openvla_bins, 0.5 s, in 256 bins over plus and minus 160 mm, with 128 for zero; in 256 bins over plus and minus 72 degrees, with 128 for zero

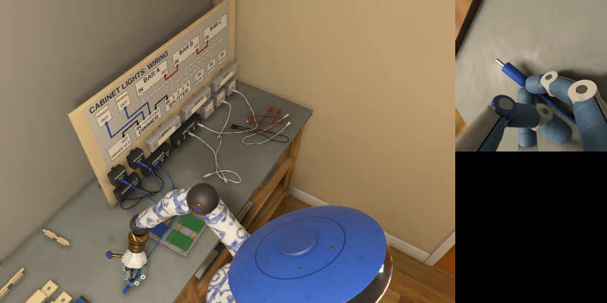R -366 495 1352, -22 94 27, 32 -19 93, 12, tips 0 28 103, 7 -1 141, -7 -2 142. Base. Camera 1360, 0 -65 -76

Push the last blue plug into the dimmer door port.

131 113 117 128 128 128 26 128 127 127 128 128 128 128 128 128 128 128 128
